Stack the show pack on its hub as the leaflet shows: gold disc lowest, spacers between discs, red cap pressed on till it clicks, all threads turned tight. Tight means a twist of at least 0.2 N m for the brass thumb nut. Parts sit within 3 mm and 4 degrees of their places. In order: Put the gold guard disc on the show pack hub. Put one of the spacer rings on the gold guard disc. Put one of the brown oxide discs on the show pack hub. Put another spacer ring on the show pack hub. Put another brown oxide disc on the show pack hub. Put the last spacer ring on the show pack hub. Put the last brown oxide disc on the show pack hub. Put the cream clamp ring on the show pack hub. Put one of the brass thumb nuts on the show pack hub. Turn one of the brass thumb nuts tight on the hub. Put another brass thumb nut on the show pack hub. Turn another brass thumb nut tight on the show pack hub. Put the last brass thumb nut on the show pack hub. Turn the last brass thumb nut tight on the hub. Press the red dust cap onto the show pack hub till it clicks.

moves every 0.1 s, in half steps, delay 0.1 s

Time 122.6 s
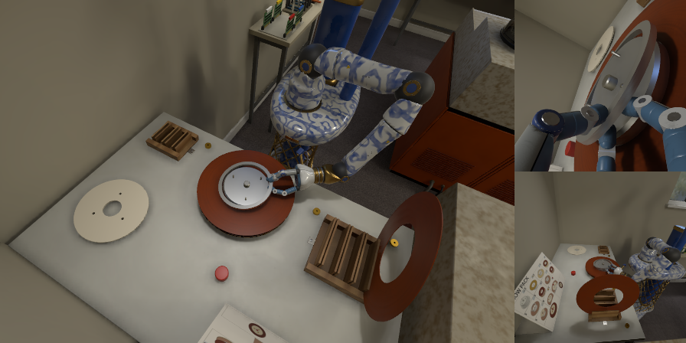C556 R528679362401512489512599501018t500500643i517519648m483519648e620600393

R507510502500500497500
R507508499500500494500
R507506499501500492500t500497501
R508508501501498486500t500495502
R507508502500498482500t500495502
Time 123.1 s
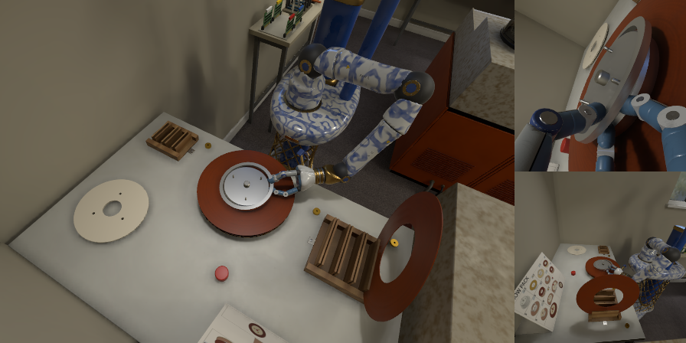C556 R529682362402518489518598502019t500494645i518515648m483515648e619598393

R504504502501500483500
R500502500501500486500t500505499i498496499m502496499
R499502498502500490500t500510496
hold
Rt500507496
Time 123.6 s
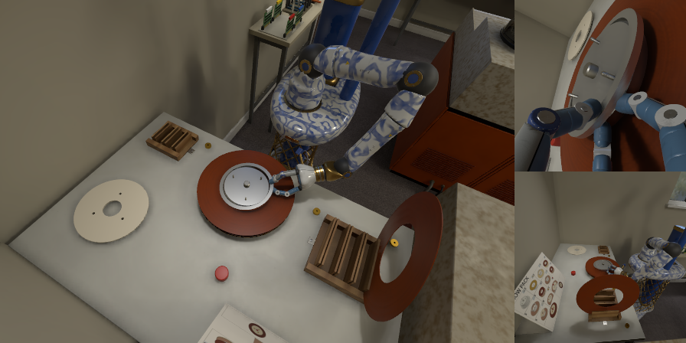C556 R529683362405529489528596503018t500493646i518514648m483514648e617592393

Rt500509493
Rt500511492
Rt500498497
Rt500491498
Rt500491499
Rt500485502
Rt500492504
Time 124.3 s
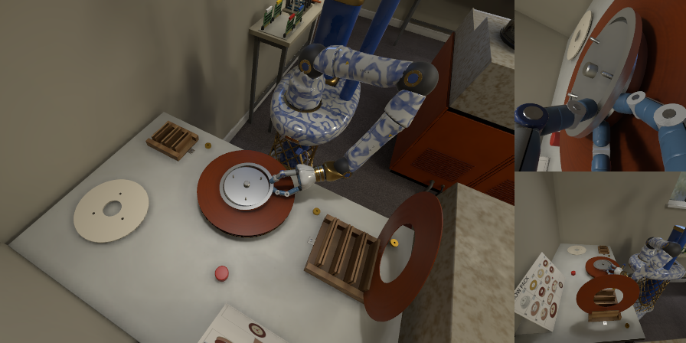C556 R529683362405529489528596503020t500486643i517511647m483511647e617592393

Rt500500503
Rt500505502
Rt500505500
hold
hold
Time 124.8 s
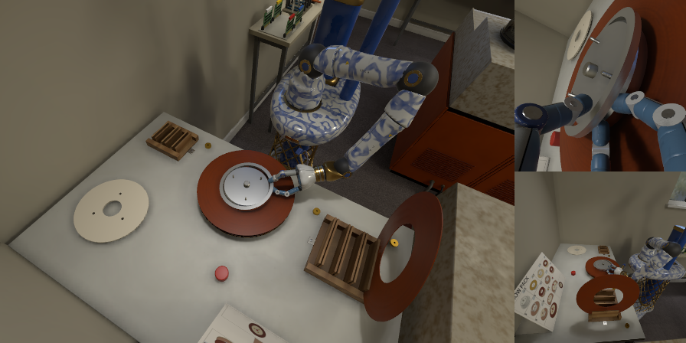C556 R529683362405529489528596503021t500484647i517510647m484510647e617592393

R501504502499500498500
R501508502500500497500
R503510500502500496500
R503510500500500494500
R506506500499500490500
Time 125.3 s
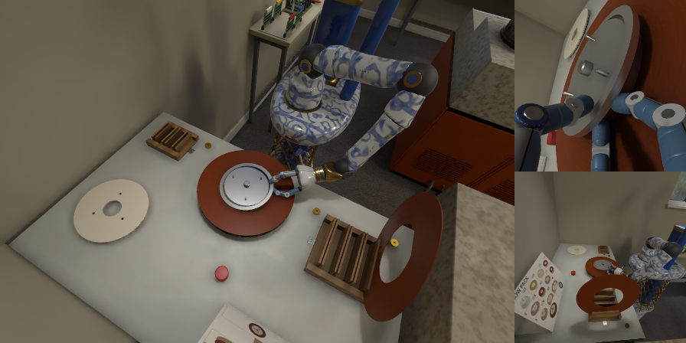C556 R530685362406531489531595503020t500484646i516510647m484510647e616592393

R507502502501500486500
R507500502502500480500
R505498503503500476500
R504498502504500473500
R507496502502500475500
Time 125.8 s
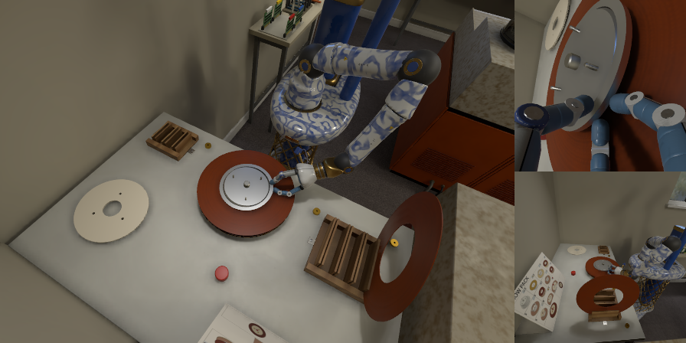C556 R532686363413548490548587505019t500484646i516510647m484510647e611581393

R511494501502500480500
R520490502501500489500
R527482504
R529470504501502502500
R524460503500502506500
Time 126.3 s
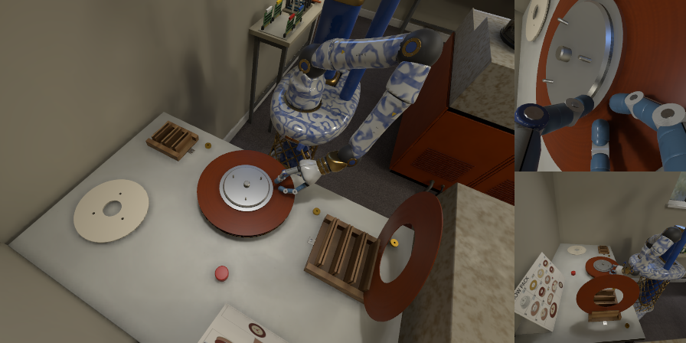C556 R537682364418556491556583506019t500484646i516510647m484509647e606572397

R517458501500500506500
R510466502500500506500
R506478500
R503490500500500503500
hold
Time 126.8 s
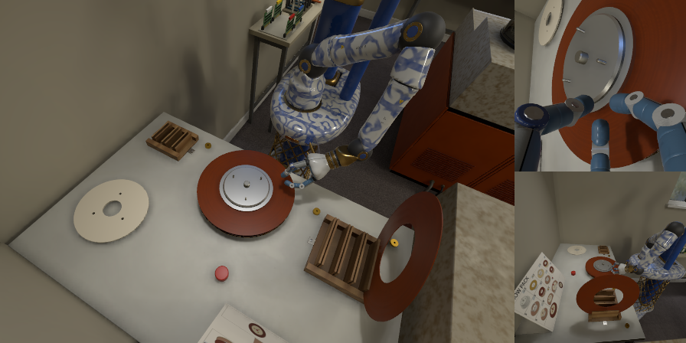C556 R540674364416553490553585506019t500484646i516510647m484509647e605566401

hold
hold
R503494495499500498500t500493500i504502500m496502500
R507488489496500495500t500487500i509505500m491505500
R513478481492500491500t500483500i513507500m487507500
R519466473490500485500t500483500i515508500m485509500
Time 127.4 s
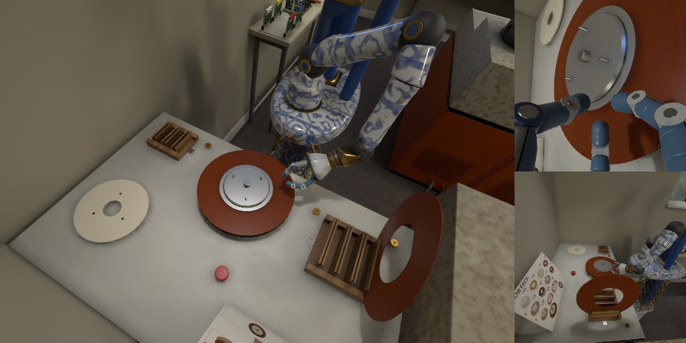C556 R541673363417555489555584504033t500475647i521513647m479512647e604563402

R529452463485500479500t500483500i515509500m484509500
R535442455481500474500
R540434451478500474500
R546428449477500472500
R551424449477500470500
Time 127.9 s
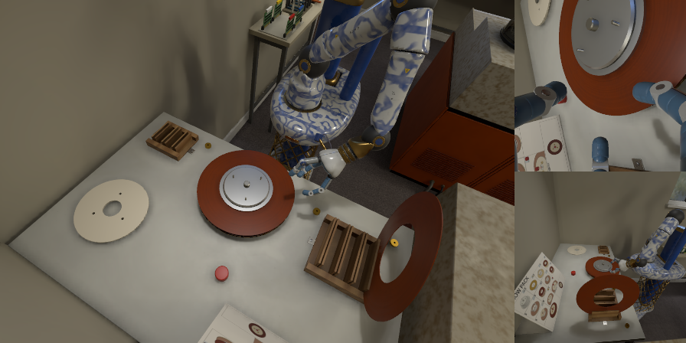C556 R551658351430569479571570491072t500455647i538522647m462522647e590548413

R552424451478502471500i501500500
R554426452480504473500
R556428455481504474500
R560426460481506474500
R563426463482506476500
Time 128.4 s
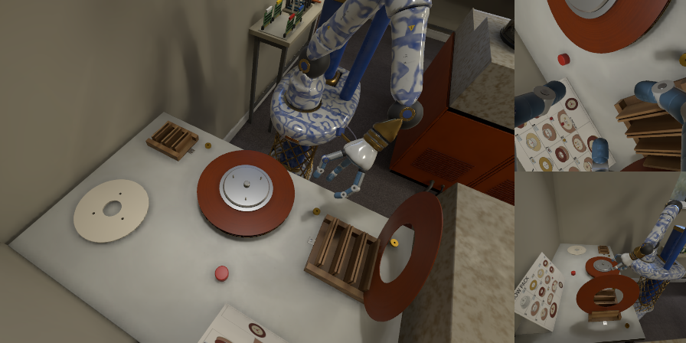C556 R567639338449579467586546478073t500455647i539522647m461522647e580540423

R564426464485508476500
R565428466486510478500
R568430466489510478500
R572434468490510479500
R577440467493512480500e524510488
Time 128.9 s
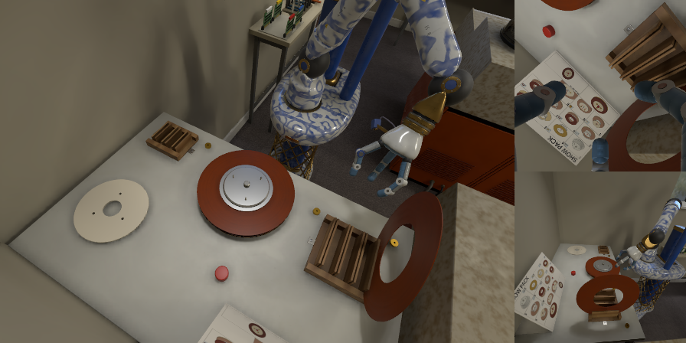C556 R585619329463584461591523466073t500455647i539522647m461522647e579539425

R579448467495512481500
R581456469496512483500
R573464472496512485500
R562472477497510487500
R547480481498508488500
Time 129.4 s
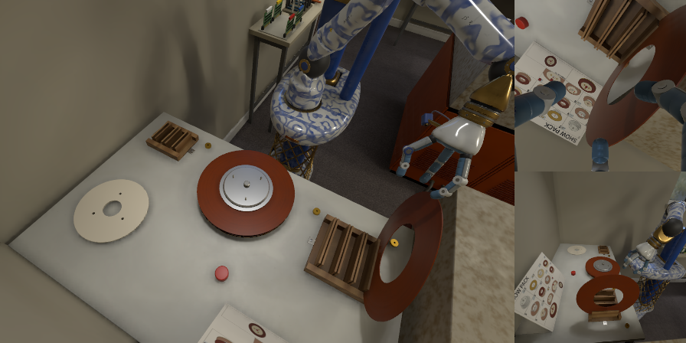C556 R606607321472588461589508454073t500455647i539522647m461522647e588545418

R531486487498506491500
R519492492
R510496497
hold
hold
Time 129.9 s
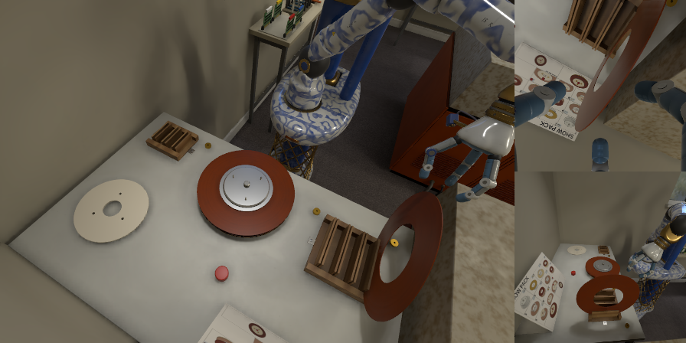C556 R613604318475589461587503451073t500455647i539522647m461522647e590547415

hold
R497504497
R496514493
R494528487501502502500
R492540481
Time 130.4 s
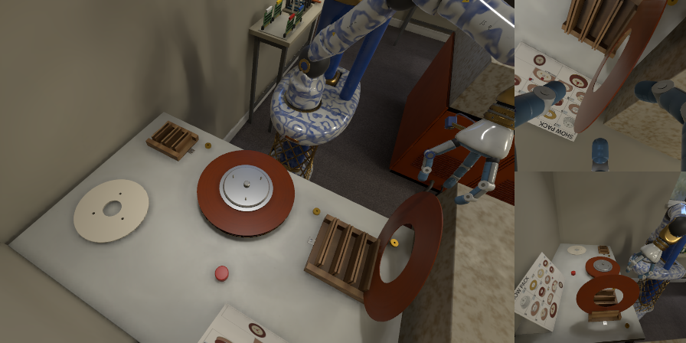C556 R612607317475589461587503451073t500455647i539522647m461522647e590548414

R490552472501502502500
R489562468501502504500
R486562468501502504500
R487558472501502504500
R486550478
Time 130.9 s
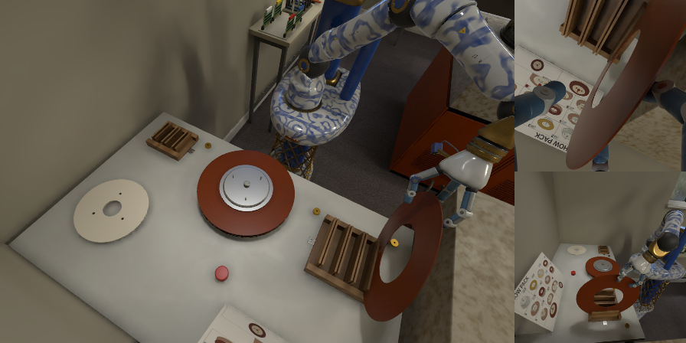C556 R609623309471588463586507449073t500455647i539522647m461522647e594554406

R488544479503500503500
R490532485
R495518491
R496508498498500501500
hold
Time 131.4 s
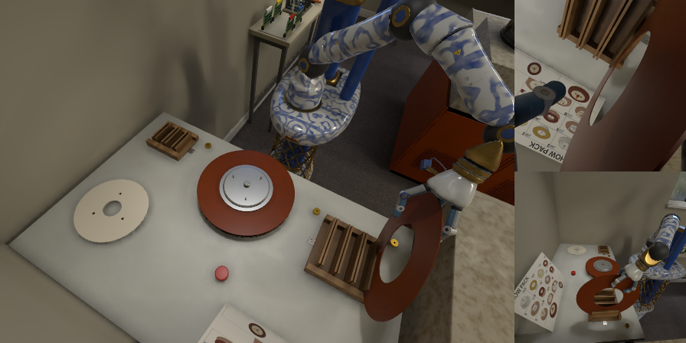C556 R607631306469588464586509449073t500455647i539522647m461522647e595558402

R500500500
hold
Rt500510500
Rt500509504
Rt500516500
Rt500525492
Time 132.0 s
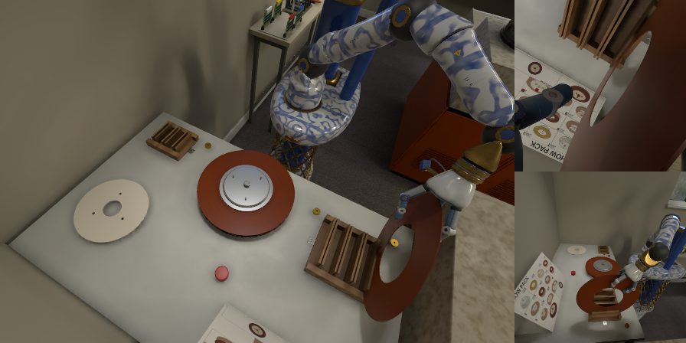C556 R607631306469588464585509449067t500466649i539522647m461522647e595558402

Rt500528488
Rt500526486
Rt500520487
Rt500517488
Rt500515489
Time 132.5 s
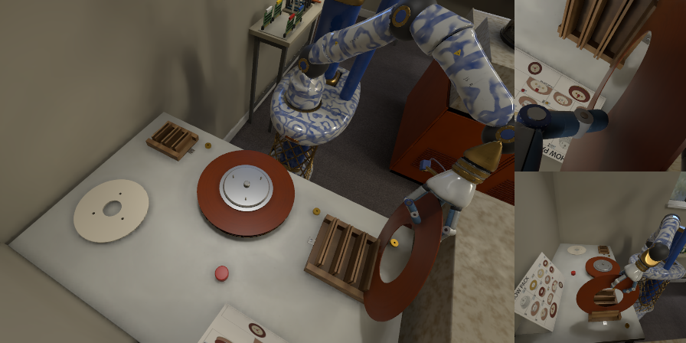C556 R607631306469588464585509449047t500504629i539523647m461522647e595558402

Rt500513491
Rt500512493
Rt500514485
Rt500515481
R498498501t500514485m501494500
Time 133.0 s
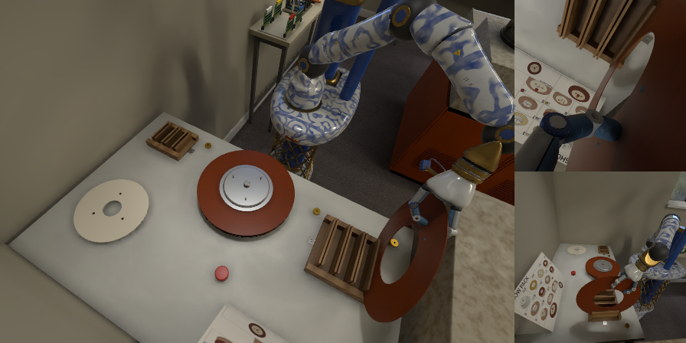C556 R607631306469588464586509449058t500514626i539529646m461529647e595558402

R498494501t500512487i499492500m501492500
R498486501m501491500
R500474500
R498462501
R498456501499500498500
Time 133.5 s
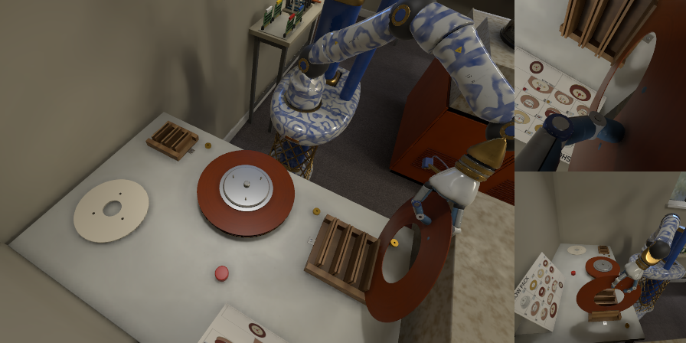C556 R607626306469588464586509449060t500515627i539530646m461530647e594557402

R500456503
R501466502499500498500
R500480500
R500490500
R500494500497498500500
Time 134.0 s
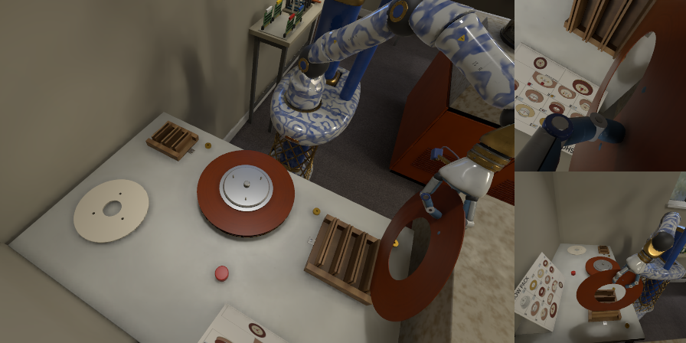C556 R606620306470589465586508449060t500516626i539530646m461531647e593556403

hold
hold
R501488502
R500478503
R500460503497496500500
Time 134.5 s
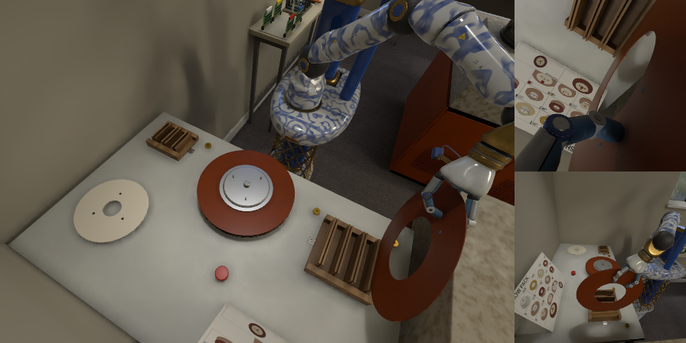C556 R607618306470588464586508450060t500515627i539530646m461531647e592555403

R495448504498492501500
R485448513503488510500
R471458524507484520500
R452476536509482529500e496478532
R435490544507482533500e494470542
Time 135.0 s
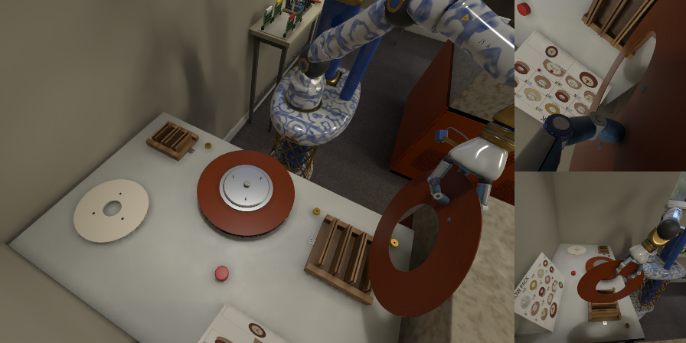C556 R600607310464586464590522461060t500516627i539530646m461531647e590551408

R424504546506484535500
R418512543506484535500
R416520540507486536500
R419526537505488537500
R429534536507490539500
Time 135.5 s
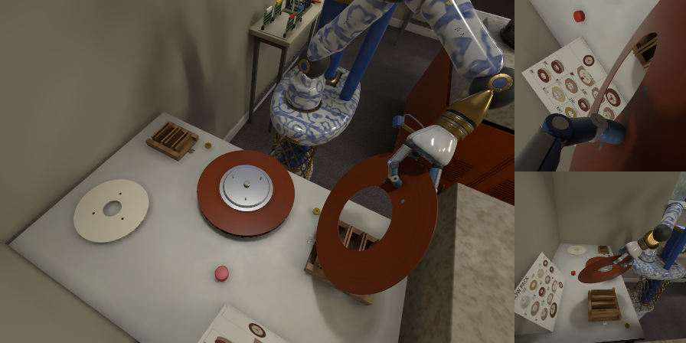C556 R578611321444573461583551476061t500516626i539530646m461531647e585543419

R434540537508494538500
R444546536509498539500
R448548538508502540500
R456548537507504539500
R458552540507504539500
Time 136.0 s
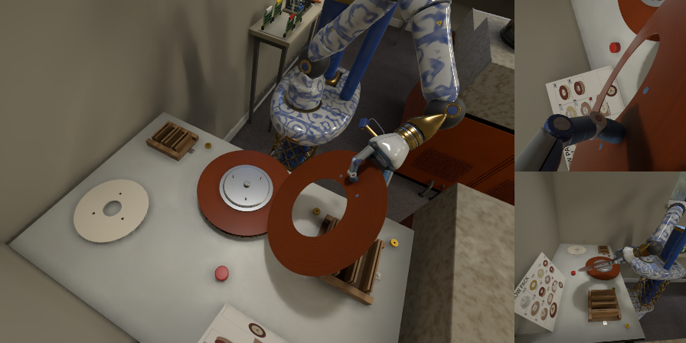C556 R563623331423553465561578483061t500516626i539531646m461531647e590545418

R459558545508504540500e559538477
R460562549508504540500
R458566556509506539500
R455570564511508538500
R453572568512508537500
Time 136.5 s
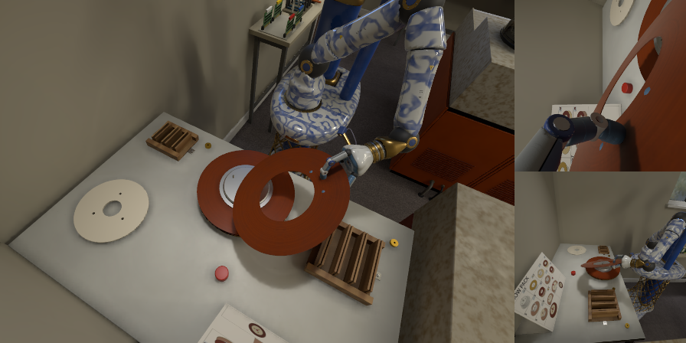C556 R551639345407525472529595489063t500517626i539533646m461532647e605558411

R453572568511506535500
R453574571510508533500
R453574568510508531500
R450564555509506524500
R448554538507504515500
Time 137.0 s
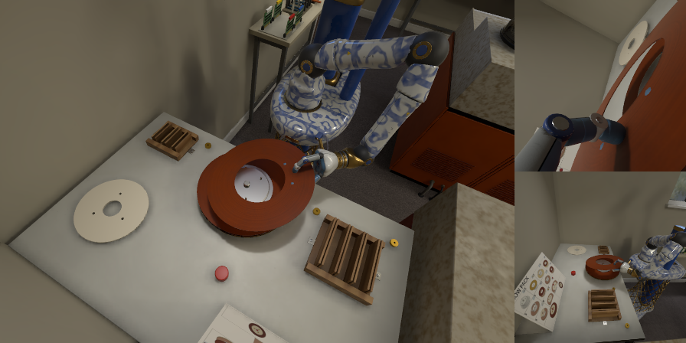C556 R537658362402501478502600497063t500516626i539534646m461533646e619582401

R459548519
R474542503503502500500
R489532499
R497522500e507526496
R500510500
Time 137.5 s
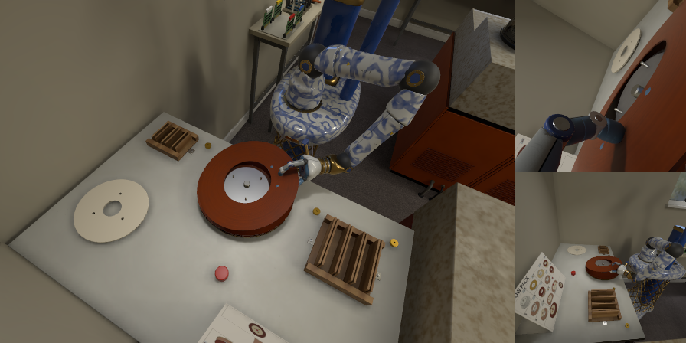C556 R531668364402500479500600500063t500516626i539534646m461533646e620594396

hold
hold
R500504500500500503500
R500512500498500507500
R499518498498500510500
R500520497499500511500
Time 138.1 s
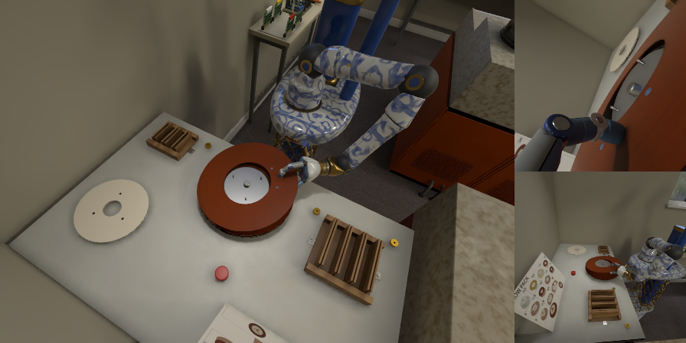C556 R531671364402498479498600499064t500517626i539534646m461533646e621599395

R500518500499500508500
R503516500500500506500
R506512500500500506500
R508510501
R507512502
